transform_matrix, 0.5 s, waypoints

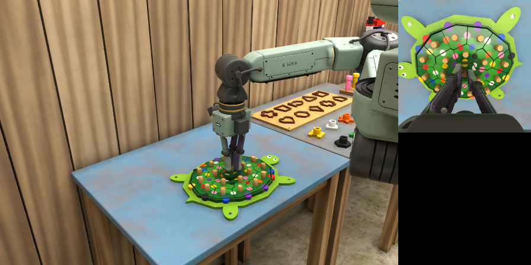R 589 10 56, 0 0 -100, 6 100 0, 11. Base. Camera 28 551 497, 72 -56 -41, -63 -78 -3
matrix: -0.998 0.060 0.002 0.589 0.060 0.998 0.001 0.010 -0.002 0.001 -1.000 0.056; gripper: 0.011
base: 0.000 0.000 0.000

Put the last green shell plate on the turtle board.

matrix: -0.997 0.073 0.002 0.589 0.073 0.997 0.001 0.010 -0.002 0.001 -1.000 0.041; gripper: 0.007
